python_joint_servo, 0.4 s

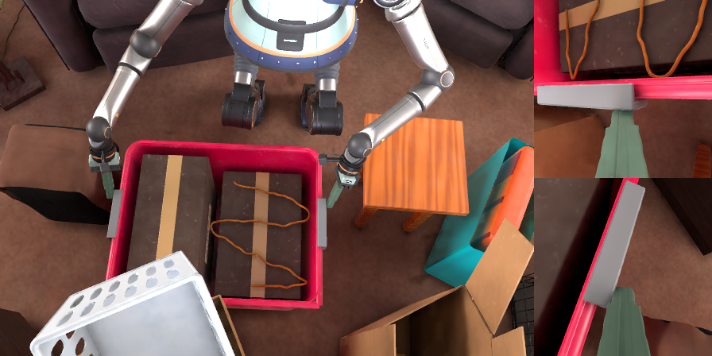R joints 13 37 3 66 -134 56 -37, 512 -503 421, 53 0 -85, 24 -96 15, 0. L joints 32 42 -63 97 32 -51 149, 484 164 422, 48 -22 -85, -88 -11 -47, 0. Torso joints 45. Camera 953 -19 1809, -36 -1 -93, -8 100 2
right.servo_j([0.232, 0.654, 0.054, 1.160, -2.339, 0.972, -0.639])
right.gripper.move(0.000)
left.servo_j([0.558, 0.726, -1.094, 1.691, 0.559, -0.890, 2.593])
left.gripper.move(0.000)
torso.move(0.045)

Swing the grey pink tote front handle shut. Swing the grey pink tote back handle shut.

right.servo_j([0.187, 0.714, 0.091, 1.217, -2.276, 1.021, -0.651])
right.gripper.move(0.022)
left.servo_j([0.531, 0.820, -1.067, 1.818, 0.583, -0.907, 2.605])
left.gripper.move(0.021)
